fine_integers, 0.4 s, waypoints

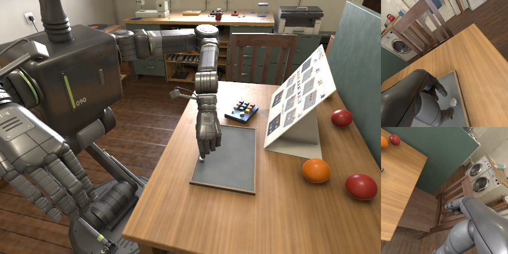R 410 -295 289, 0 0 -100, 100 0 0, 96, tips 15 -12 123, 21 106 124, 4 106 125, -13 107 122, -28 104 102. L 452 96 53, 0 0 -100, -48 88 0, 14, tips 15 -26 125, 15 -67 125, 6 -44 74, -10 -41 66, -21 -39 60. Camera 704 -387 560, -42 68 -60, 87 50 -4
41013,-29474,28879,-22203,-22195,7,9600,1493,-1202,12307,2112,10564,12424,394,10632,12533,-1255,10667,12163,-2815,10435,10223,45214,9611,5333,7840,-30411,-76,1446,1495,-2605,12452,1507,-6719,12502,624,-4384,7444,-976,-4058,6578,-2106,-3946,5980

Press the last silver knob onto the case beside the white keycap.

40992,-29413,28878,-22212,-22197,34,9600,1492,-1200,12307,2112,10562,12425,393,10631,12533,-1256,10666,12164,-2815,10434,10224,45138,9334,4335,7852,-30416,-11,1497,1496,-2669,12451,1488,-6749,12501,618,-4375,7444,-981,-4064,6487,-2083,-3948,5998
